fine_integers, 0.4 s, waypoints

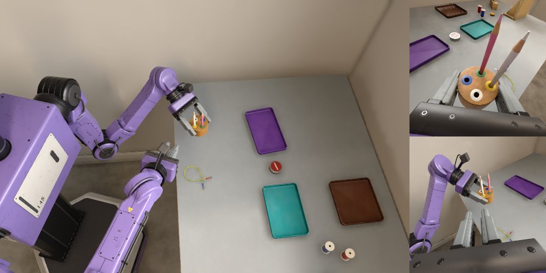R 430 188 247, 5 87 -50, 100 -6 -1, 17. L 474 364 122, 73 -43 -53, -51 -86 -1, 64. Camera 640 -272 1178, -11 49 -86, 97 24 1
43028,18841,24652,-16379,-15324,-9375,1707,47407,36375,12217,24557,-6734,13707,6429

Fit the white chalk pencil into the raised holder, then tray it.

43762,22875,22237,-17099,-15466,-9225,1707,46152,29951,12519,23117,-8766,13096,5424
